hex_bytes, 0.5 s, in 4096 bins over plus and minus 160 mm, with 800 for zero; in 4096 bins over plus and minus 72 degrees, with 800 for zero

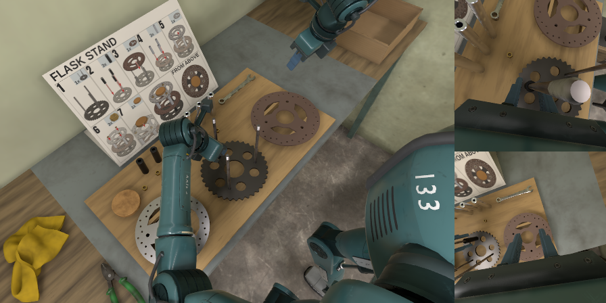R 165 512 592, -25 93 28, 74 0 67, 36. L -50 655 423, 32 86 40, 77 0 -63, 32. Base. Camera 724, -3 85 53, 100 3 0

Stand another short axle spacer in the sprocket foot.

800800800800800800ACF8F67FF3B3800800800B49800800800
